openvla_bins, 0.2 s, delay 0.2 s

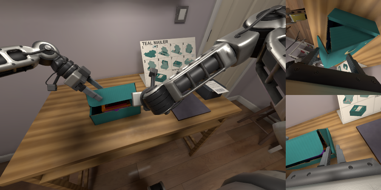R -2 8 458, -20 -2 98, 98 -11 19, 18. L -190 -11 441, 60 58 55, -30 -48 83, 87. Base. Head -17 41. Camera 434, 0 -75 -66

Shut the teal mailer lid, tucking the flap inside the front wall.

142 117 129 128 128 128 42 127 129 132 142 125 131 159 128 128 128 128 128
